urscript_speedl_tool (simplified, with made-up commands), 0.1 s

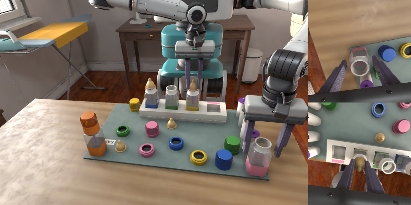R 122 403 707, 0 100 0, -98 0 20, 27. L 270 463 417, 0 100 0, -97 0 25, 70. Base. Camera 558, -4 56 83, 100 7 0

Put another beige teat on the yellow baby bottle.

right: speedl(in_tool([0.000, 0.000, 0.000, 0.00, 0.00, 0.00]), a=5)
right: rq_move(210)
left: speedl(in_tool([-0.004, 0.003, 0.010, 0.00, 0.00, 0.00]), a=5)
left: rq_move(116)
set_base([0.000, 0.000, 0.00])
